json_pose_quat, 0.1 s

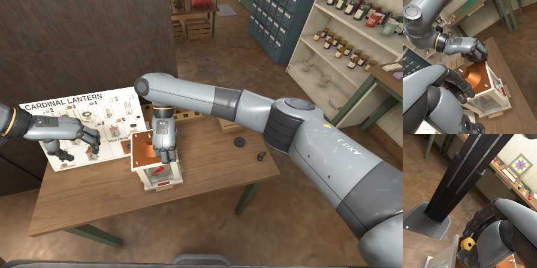R 448 105 1065, 0 -1 -100, -100 3 0, 20, tips 17 28 124, 25 65 125, 6 65 124, -13 40 66. L 385 330 1168, -1 1 -100, -50 87 1, 45, tips 17 -16 123, 26 -77 125, 6 -77 125, -13 -40 66. Base. Head 1 53. Camera 125 2 1600, 60 1 -80, 2 -100 0
{"right": {"position": [0.448, 0.105, 1.065], "rotation": [0.003, 0.697, -0.717, 0.002], "gripper": 0.020, "thumb": [0.017, 0.028, 0.124], "index": [0.025, 0.065, 0.125], "middle": [0.006, 0.065, 0.124], "ring": [-0.013, 0.040, 0.066]}, "left": {"position": [0.385, 0.330, 1.168], "rotation": [0.002, 0.258, -0.966, -0.003], "gripper": 0.045, "thumb": [0.017, -0.016, 0.123], "index": [0.026, -0.077, 0.125], "middle": [0.006, -0.077, 0.125], "ring": [-0.013, -0.040, 0.066]}, "base": [0.000, 0.000, 0.000], "head": [0.017, 0.921]}

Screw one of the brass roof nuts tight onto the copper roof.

{"right": {"rotation": [0.003, 0.665, -0.747, 0.002], "gripper": 0.016, "thumb": [0.016, 0.027, 0.124], "index": [0.025, 0.060, 0.125], "middle": [0.006, 0.060, 0.124]}, "left": {"position": [0.385, 0.329, 1.168], "index": [0.027, -0.077, 0.125]}}
